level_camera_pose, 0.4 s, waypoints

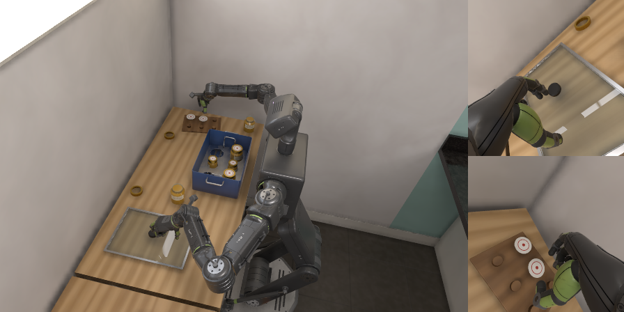R -82 1230 1717, 0 100 -1, -37 1 93, 33, tips 16 14 109, 15 80 110, 6 44 75, -10 40 66, -21 39 60. L -170 1261 867, 1 100 0, 96 -1 -29, 76, tips 15 -1 124, 23 -92 126, 6 -93 125, -10 -40 66, -22 -39 60. Base. Camera 1348, 6 68 73, 100 -9 0
R480808679500600499463501593033t500500500i500500500m500500500r500500500l500500500 L458815467501600500596499471076t500500500i500500500m500500500r500500500l500500500 B500500500

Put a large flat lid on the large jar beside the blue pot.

R481821689500600499470501595033 Lr500500501l500500499
